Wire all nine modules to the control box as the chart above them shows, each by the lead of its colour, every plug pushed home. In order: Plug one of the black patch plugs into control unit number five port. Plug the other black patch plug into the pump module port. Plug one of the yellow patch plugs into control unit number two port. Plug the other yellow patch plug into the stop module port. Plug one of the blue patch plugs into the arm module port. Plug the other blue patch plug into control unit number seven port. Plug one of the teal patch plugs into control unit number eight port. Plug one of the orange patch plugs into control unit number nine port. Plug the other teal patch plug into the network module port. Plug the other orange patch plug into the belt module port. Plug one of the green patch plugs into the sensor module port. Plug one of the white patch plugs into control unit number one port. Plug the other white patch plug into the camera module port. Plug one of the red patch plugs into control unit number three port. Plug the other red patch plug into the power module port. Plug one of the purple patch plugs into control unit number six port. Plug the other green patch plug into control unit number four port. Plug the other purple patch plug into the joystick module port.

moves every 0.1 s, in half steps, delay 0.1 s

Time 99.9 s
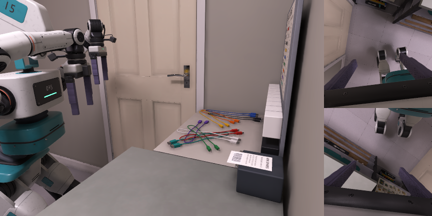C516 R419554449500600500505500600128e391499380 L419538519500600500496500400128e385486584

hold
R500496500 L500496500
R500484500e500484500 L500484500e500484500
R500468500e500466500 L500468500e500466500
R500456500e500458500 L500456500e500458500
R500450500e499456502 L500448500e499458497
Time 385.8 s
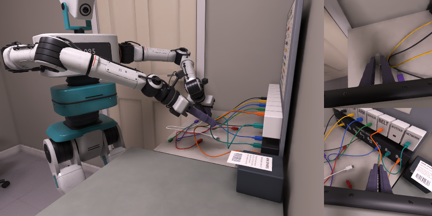C516 R544567430581557511514500401004e422501402 L560590526539571559583500444016e526512553

L529490551501504498500
L529490549500504500500
L533488546500506500500
L533484546500508500500
L535482545500510500500
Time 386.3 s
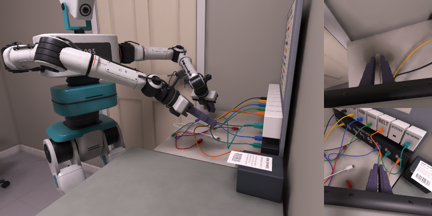C516 R544567430581557511514500401004e422501402 L568587540542571557580500440016e522508566

L534482543500510500500
L531482539501508498500
L527484533501506498500
L516492520
L504496506500502500500
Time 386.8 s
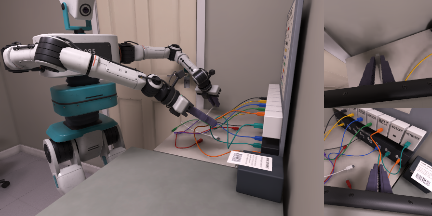C516 R544567430581557511514500401004e422501402 L576583550546571553576500435016e516506577

hold
L501500498
hold
hold
hold
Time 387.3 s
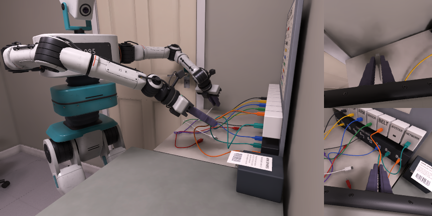C516 R544567430581557511514500401004e422501402 L577583550547571553575500434016e515506577

hold
hold
hold
hold
hold
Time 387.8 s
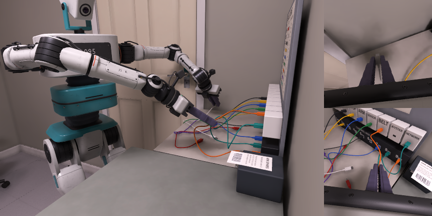C516 R544567430581557511514500401004e422501402 L577583550547571553575500434016e515506577

hold
hold
hold
hold
hold
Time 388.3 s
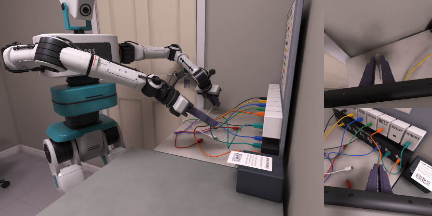C516 R544567430581557511514500401004e422501402 L577583550547571553575500434016e515506577

hold
hold
hold
hold
hold
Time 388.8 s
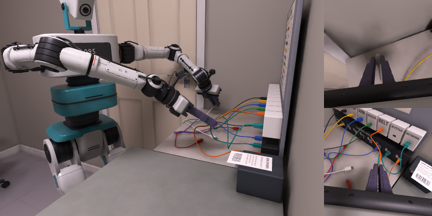C516 R544567430581557511514500401004e422501402 L577583550547571553575500434016e515506577

hold
hold
hold
hold
hold
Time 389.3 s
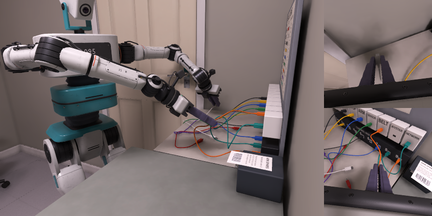C516 R544567430581557511514500401004e422501402 L577583550547571553575500434016e515506577

hold
hold
hold
hold
hold
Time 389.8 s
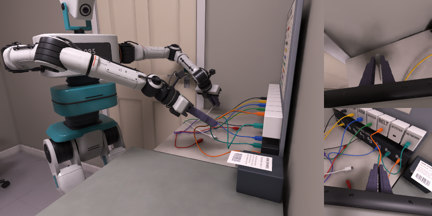C516 R544567430581557511514500401004e422501402 L577583550547571553575500434016e515506577

hold
hold
hold
hold
hold
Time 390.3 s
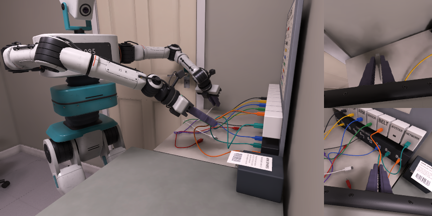C516 R544567430581557511514500401004e422501402 L577583550547571553575500434016e515506577

hold
hold
hold
hold
L514498497500508500500
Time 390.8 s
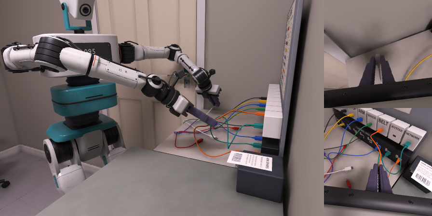C516 R544567430581557511514500401004e422501402 L577583550547571553575500434016e515506577

L528498495500516500500
L535496495500518500500
L536496496500520500500
L536496496500522500500
L535498493500522500500
